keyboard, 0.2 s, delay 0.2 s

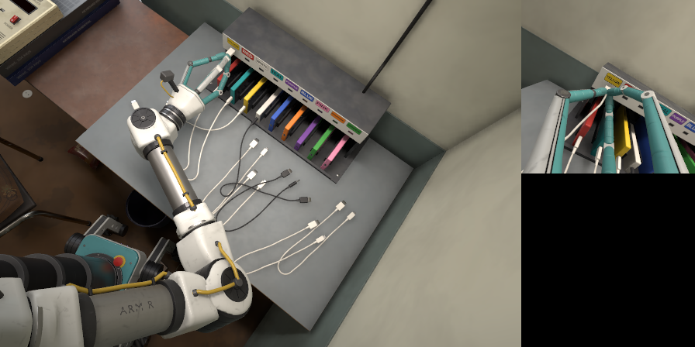R -31 693 533, 54 7 84, 84 0 -54, 0, tips 0 -8 198, 3 1 196, -2 4 197. Base. Camera 841, 8 95 31, 100 -8 0

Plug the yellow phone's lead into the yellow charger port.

> z7 thumb 0 -8 4 index 10 5 6 middle -8 6 6
